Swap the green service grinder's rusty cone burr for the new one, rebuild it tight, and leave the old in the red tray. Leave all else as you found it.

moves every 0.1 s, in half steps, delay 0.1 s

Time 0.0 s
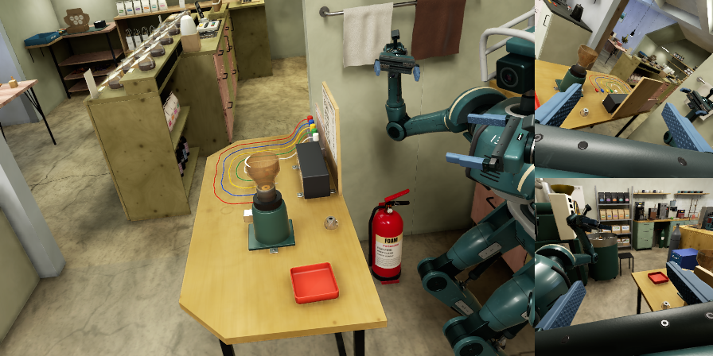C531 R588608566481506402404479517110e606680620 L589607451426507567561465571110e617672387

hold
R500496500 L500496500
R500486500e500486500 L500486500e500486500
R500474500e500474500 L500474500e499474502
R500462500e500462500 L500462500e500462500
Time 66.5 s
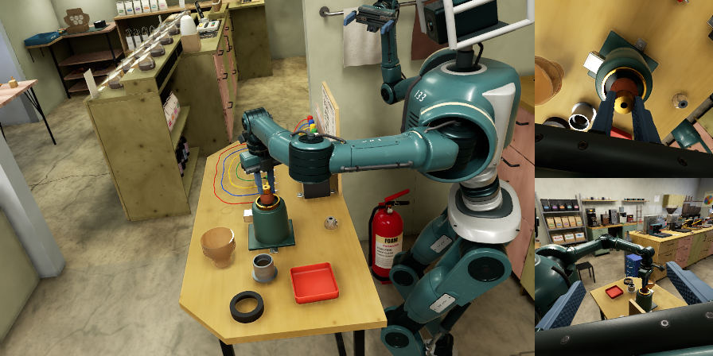C531 R564571578448506415416479550110e600642622 L478660500500600500584500555023e508600431

L498500501500396500500
L498500501500396500500
L498500501500396500500
L498500501500396500500
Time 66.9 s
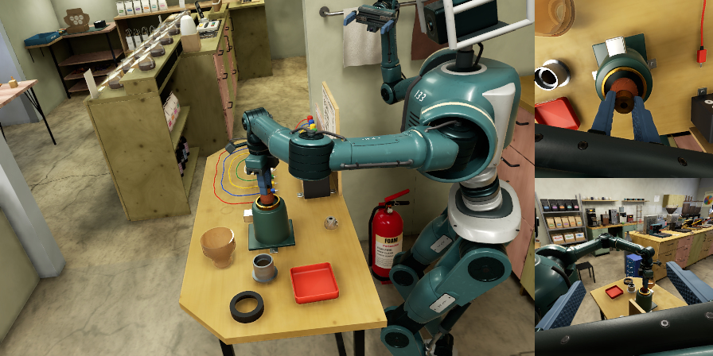C531 R564571578448506415416479550110e600642622 L479660500500600500521500598023e508599431

L498500501500396500500e502486501
L498500501500396500500
L498500501500396500500
L498500501500396500500
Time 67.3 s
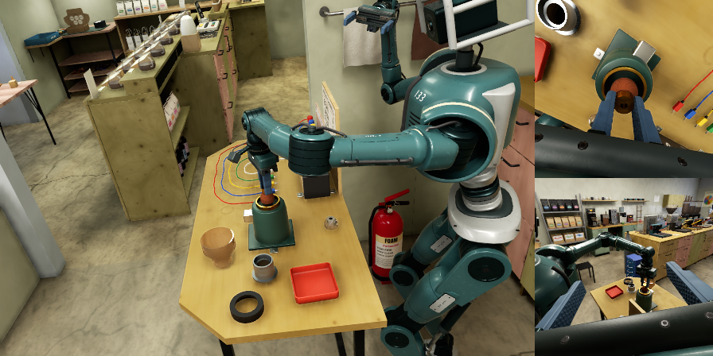C531 R564571578448506415416479550110e600642622 L479660500500600500455500589023e508597431

L498500501500396500500
L498500501500398500500
L498500501500412500500
L498500501501434502500
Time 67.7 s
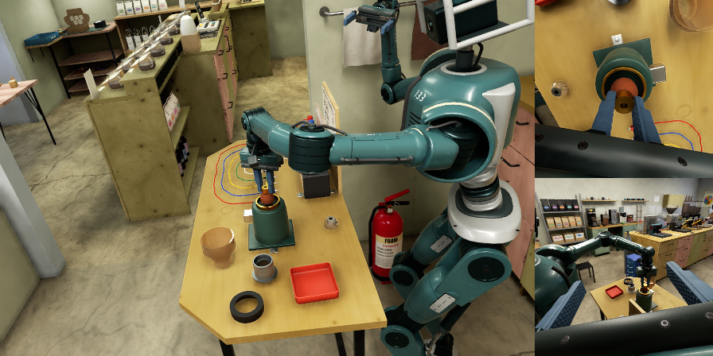C531 R564571578448506415416479550110e600642622 L478660500500600500403500524023e509596432

L498500501501464502500
hold
hold
L498500501500500500510
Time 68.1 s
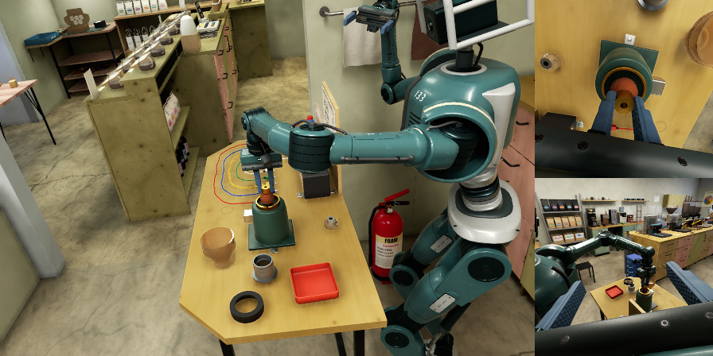C531 R564571578448506415416479550110e600642622 L478660500500600500400500501023e509595432

L498500501500500500509
hold
hold
hold
L500500500500518500500
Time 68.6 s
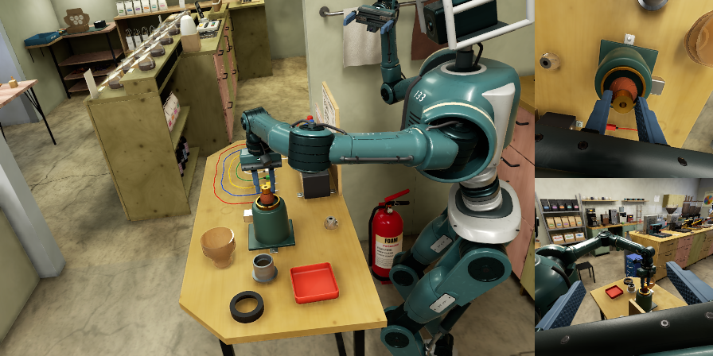C531 R563571578448506415416479550110e600642622 L478660500500600500400500501032e509595432

L500500500500544500500
L500500500500570500500
L500500500500590500500e501498498
L499500498500600500500
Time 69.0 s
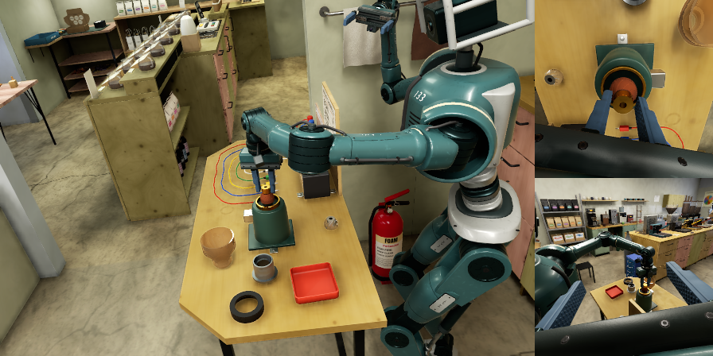C531 R563571578448506415416479550110e600642622 L478660500500600500408500539032e509596432

L500498500500604500500
L500500500500604500500
L500500500500604500500
L500500500500604500500
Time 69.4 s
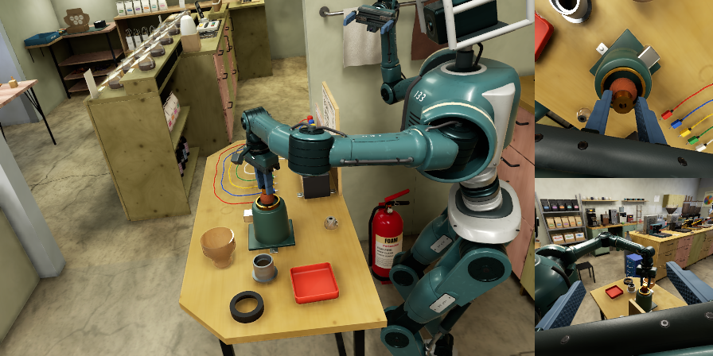C531 R563571578448506415416479550110e600642622 L478660500500600500453500588032e508597431

L500500500500604500500
L500500500500604500500
L500502500500604500500
L500500500500604500500e500500500
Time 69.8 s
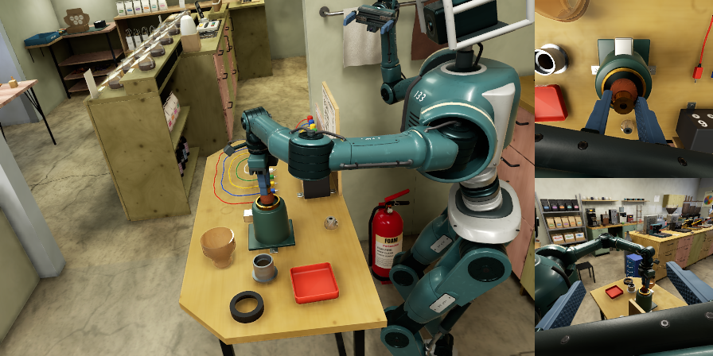C531 R563571578448506415416479550110e600642622 L478660500500600500529500596032e508599431

L500500500500604500500
L501500502500604500500
L500500500500604500500
L500500500500604500500
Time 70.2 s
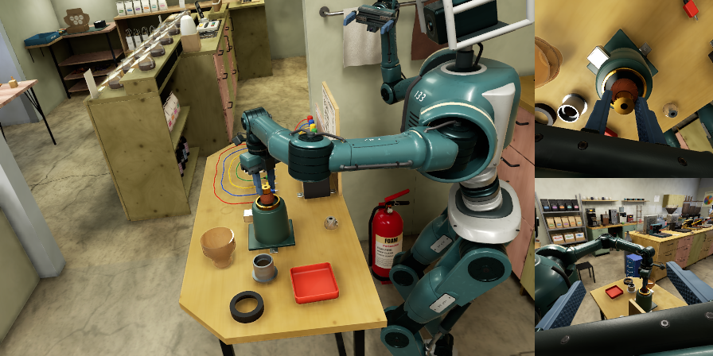C531 R564571578448506415416479550110e600642622 L478660500500600500592500538032e508600431

L502500499500602500500
L500500500500604500500
L500500500500604500500e500500500
L500500500500602500500
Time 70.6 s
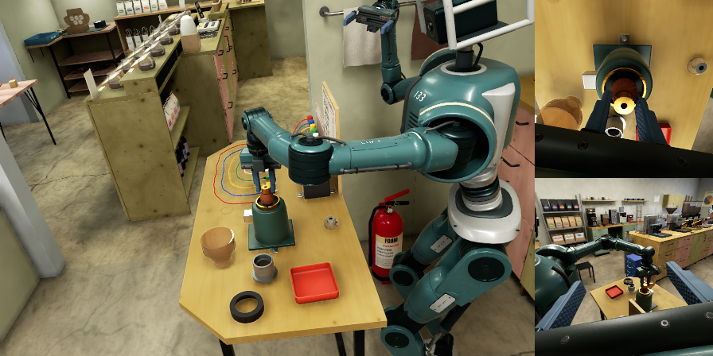C531 R564571578448506415416479550110e600642622 L478660500500600500596500472032e508602431

L500500500500604500500
L499500498500604500500
L500500500500604500500
L500500500500604500500
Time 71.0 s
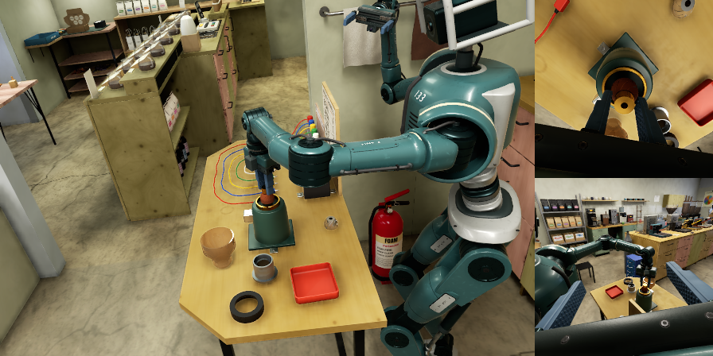C531 R563571578448506415416479550110e600642622 L478660500499600501540501408032e508603430

L500500500500604500500e500498500
L500500500500604500500
L500500500500604500500
L500502500498594501500
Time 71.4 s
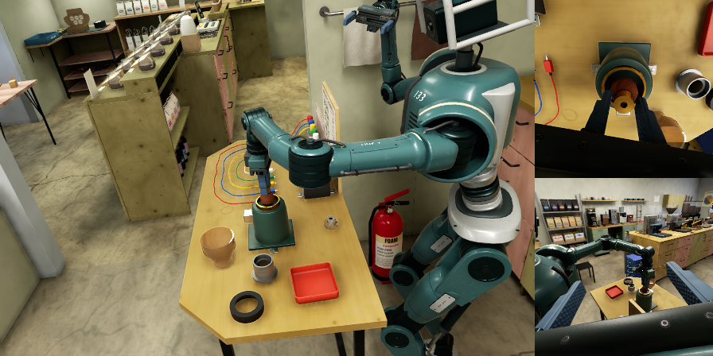C531 R564571578448506415416479550110e600642622 L478660500500600501463501407032e508603430

L500500500498578501500
L500500500500552500500
L500500500500522500500
hold
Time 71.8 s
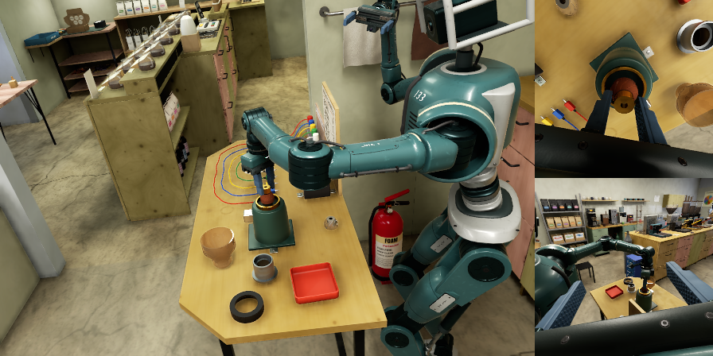C531 R564571578448506415416479550110e600642622 L478660500500600500425500434032e508604430

hold
L500500500500500500468
hold
hold
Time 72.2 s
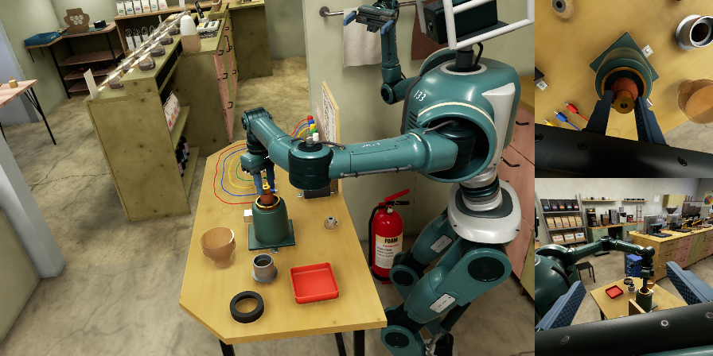C531 R563571578448506415416479550110e600642622 L478660500500600500423500436024e508604430

hold
L500500500500498500500
L500500500500482500500
L500500500500456500500
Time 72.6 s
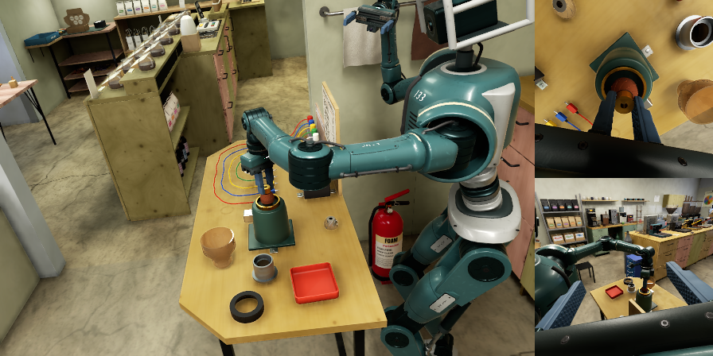C531 R563571578448506415416479550110e600642622 L478660500500600500425500434023e508604430

L500500500500430500500
L500500500500410500500e501490502
L500500500500400500500
L500500500500396500500
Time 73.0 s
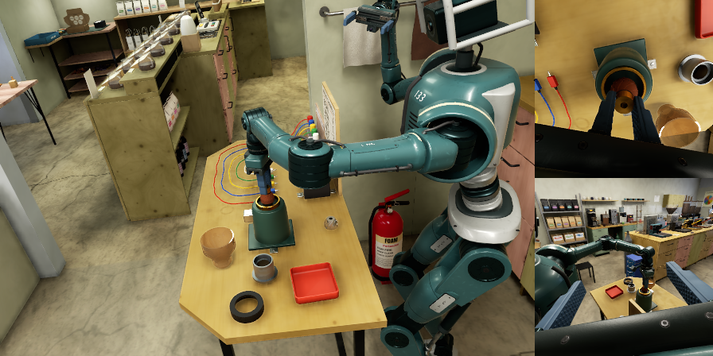C531 R564571578448506415416479550110e600642622 L478660500500600500471500404023e508603431

L500500500500396500500
L500500500500396500500
L500500500500396500500
L500500500500396500500e501490502
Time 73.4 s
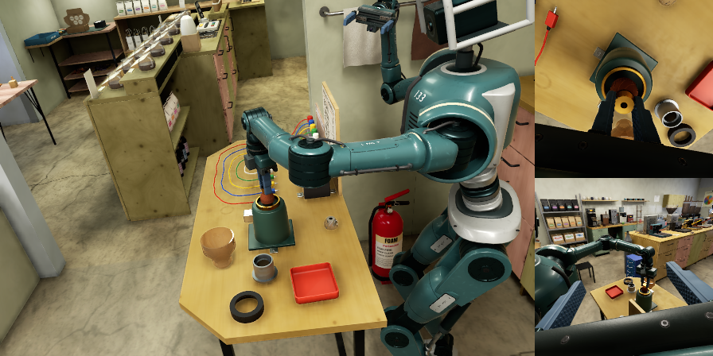C531 R564571578448506415416479550110e600642622 L478660500500600500547500412023e508603431

L498500501500396500500
L499500502500396500500
L499500502500396500500
L499500502501396502500
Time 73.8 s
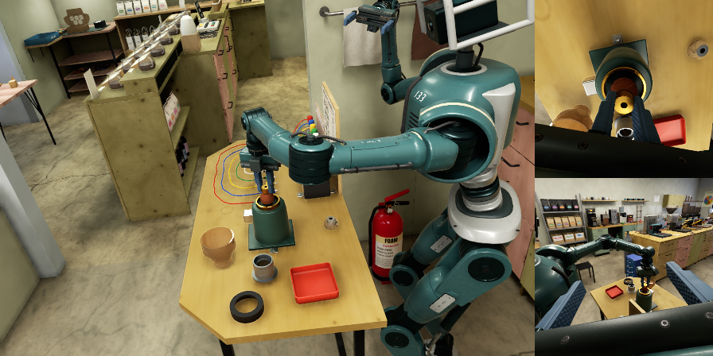C531 R564571578448506415416479550110e600642622 L478660500500600500598500480023e508601431

L499500502501396502500
L498500501500396500500e502488499
L498500501500396500500
L499500502501394502500
